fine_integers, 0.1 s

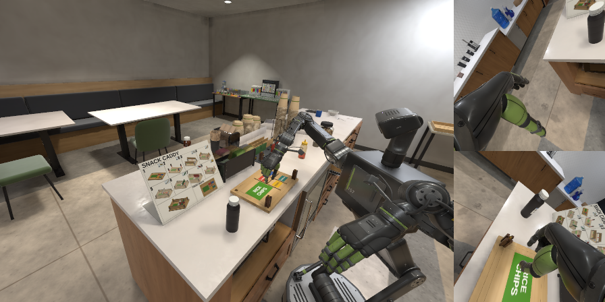R 421 -217 349, 3 0 -100, 85 53 3, 22, tips 15 21 124, 16 73 126, 7 44 74, -10 40 66, -22 39 60. L 419 289 452, 0 1 -100, -100 1 0, 96, tips 15 12 123, 21 -106 124, 4 -106 125, -13 -107 122, -28 -104 102. Base. Camera 781 562 888, -15 -89 -43, -99 15 4
42107,-21747,34850,15058,27234,248,2221,1535,2115,12428,1554,7292,12572,665,4379,7421,-973,3983,6612,-2154,3895,5959,41862,28941,45245,-22091,22259,90,9600,1503,1197,12309,2111,-10565,12424,398,-10618,12530,-1256,-10691,12154,-2815,-10436,10223,0,0,0

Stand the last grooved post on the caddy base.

40872,-26802,35052,17147,25966,206,2198,1542,2120,12429,1554,7279,12573,665,4388,7368,-978,3976,6612,-2148,3880,5987,41886,28822,45269,-22088,22255,102,9600,1501,1194,12310,2112,-10562,12425,398,-10616,12531,-1257,-10692,12153,-2816,-10435,10224,0,-4,-1
